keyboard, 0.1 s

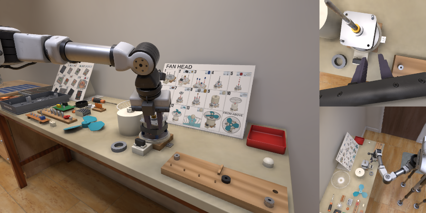R -23 234 512, 7 94 33, 98 -1 -19, 26. Base. Camera 1140, -1 32 95, 100 3 0

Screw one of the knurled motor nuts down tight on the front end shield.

> d5 f3 s7 k2 q3
